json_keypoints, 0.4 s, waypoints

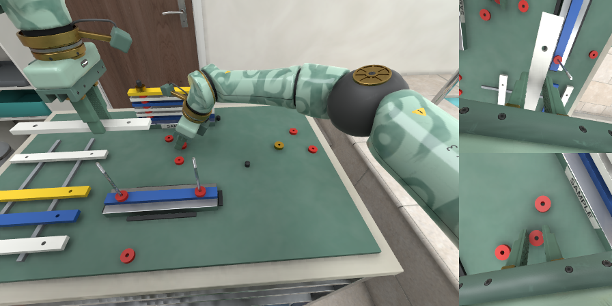R 602 109 29, 13 45 -88, 97 -25 1, 23. L 488 217 195, -2 0 -100, -100 0 2, 24. Base. Head -4 46. Camera 175 -5 423, 69 -5 -73, -7 -100 0
{"right": {"points": [586.2, 54.7, 135.2, 580.9, 114.1, 29.0, 622.1, 103.6, 29.5]}, "left": {"points": [490.7, 216.1, 315.1, 465.7, 216.5, 195.7, 509.8, 216.6, 194.6]}, "base": [0.0, 0.0, 0.000], "head": [-0.067, 0.811]}

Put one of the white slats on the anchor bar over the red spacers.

{"right": {"points": [586.2, 54.7, 135.0, 583.4, 113.5, 28.7, 619.9, 104.1, 29.3]}, "left": {"points": [405.1, 94.7, 301.1, 381.1, 94.6, 182.2, 415.8, 94.8, 180.3]}, "base": [-0.1, 0.1, 0.000]}
